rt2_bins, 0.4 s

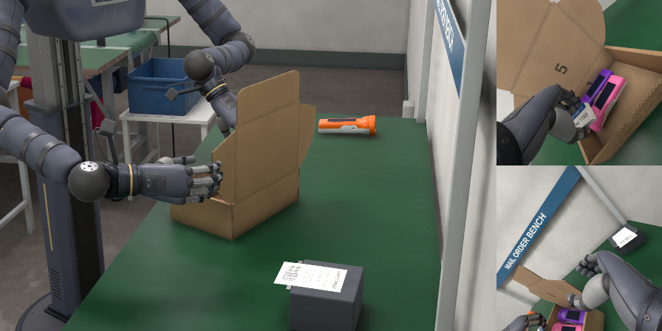R 596 -217 966, -3 100 -9, 100 2 -3, 48, tips 15 15 124, 21 78 125, 4 78 125, -13 79 121, -28 81 109. L 472 56 883, 10 23 -97, -97 25 -4, 37, tips 14 -20 124, 21 -72 125, 4 -71 126, -13 -68 122, -28 -68 109. Base. Camera 1456 -1183 1478, -57 73 -37, 79 61 -1

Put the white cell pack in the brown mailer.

0 128 128 128 128 128 128 128 128 128 128 128 128 128 128 128 128 128 128 128 128 128 128 157 86 115 128 127 165 197 128 128 128 128 128 128 128 128 128 128 128 128 128 128 128 128 128 128
